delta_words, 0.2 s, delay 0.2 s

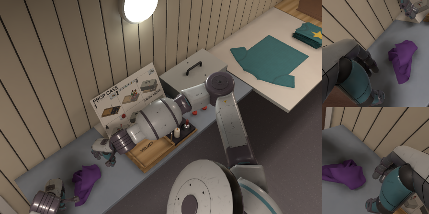R -251 1245 715, 1 100 -1, -83 1 56, 54, tips 21 21 154, 30 95 155, 6 95 154. L -412 1242 521, 0 100 -1, 37 -1 -93, 46, tips 21 -25 153, 30 -91 155, 6 -91 155. Base. Camera 2230, 0 77 64, 100 0 0

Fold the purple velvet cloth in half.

R left 19 down 12 away 7 tipnear 2 cw 2 tipright 2t500500500i500500500m500499500 L right 1 away 1 tipaway 0 open 1t500500500 B500500500
